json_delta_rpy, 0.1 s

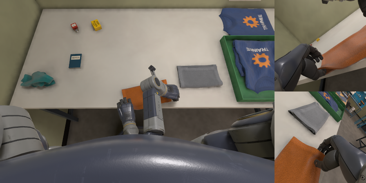R 348 -173 35, 0 -4 -100, 15 -99 4, 28, tips 15 26 124, 21 68 125, 4 68 125, -12 69 122, -28 71 109. L 284 47 38, 52 12 -85, -83 -19 -53, 28, tips 15 -25 124, 21 -69 125, 4 -68 125, -13 -69 121, -27 -71 109. Base. Head 0 69. Camera 88 0 755, 36 0 -93, 0 -100 0

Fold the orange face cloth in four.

{"right": {"position": {"x": 1.3, "y": -2.4, "z": 6.1}, "rotation": {"roll": 0.0, "pitch": -0.2, "yaw": 1.0}, "grip": 0.32}, "left": {"position": {"x": -5.8, "y": -0.9, "z": 3.9}, "grip": 0.34, "index": {"index_x": 0.0, "index_y": -1.1, "index_z": 0.0}, "ring": {"ring_x": 0.0, "ring_y": -1.4, "ring_z": 0.7}}}
